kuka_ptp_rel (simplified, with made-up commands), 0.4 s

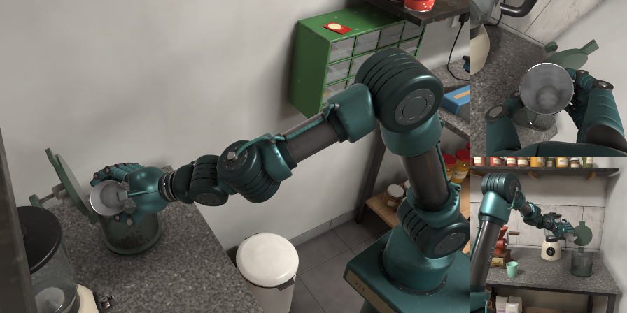R joints 22 23 103 27 -6 53, 627 -404 257, 56 -71 -42, -25 -63 73, 60, tips 0 -42 144, 35 32 146, 12 36 147, -12 35 147, -35 29 146. Camera 764 230 896, -44 -61 -67, -81 59 -1

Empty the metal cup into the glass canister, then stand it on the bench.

PTP_REL {A1 2.03, A2 1.07, A3 2.72, A4 -8.90, A5 -1.58, A6 14.07}
GRIP(44.8)
